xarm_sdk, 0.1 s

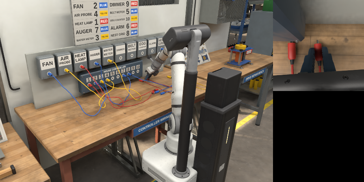R 610 -276 17, 56 5 -83, 9 -100 0, 14. Base. Camera -616 932 661, 68 -61 -40, -67 -75 1
arm.set_servo_cartesian([610.5, -276.1, 16.6, 180.0, -34.1, 4.9])
arm.set_gripper_position(112)
base.move(0.0, 0.0, 0.0)

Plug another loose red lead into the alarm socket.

arm.set_servo_cartesian([593.0, -277.5, 38.0, 179.9, -34.1, 4.9])
arm.set_gripper_position(2)
